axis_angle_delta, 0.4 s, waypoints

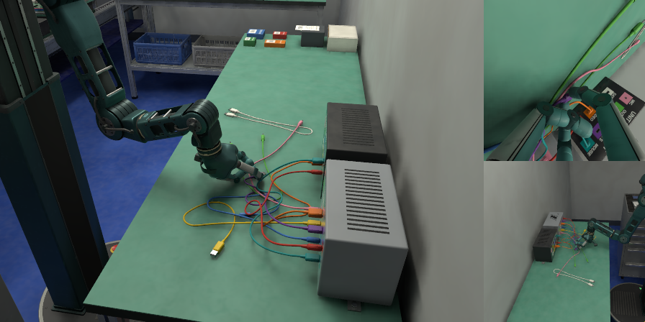R 529 -32 858, 64 42 -65, 54 36 76, 26, tips 0 29 107, 15 9 154, -15 9 154. Base. Camera 660 -892 1488, -15 82 -56, 98 18 -1

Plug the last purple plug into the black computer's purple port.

position: 0.2 0.0 0.0; rotation: -0.37 0.93 0.06 0.5; gripper: 1.1; thumb: 0.0 0.0 0.0; index: -0.1 -0.1 -0.2; middle: 0.8 -0.5 -0.6
base: 0.0 0.0 0.0
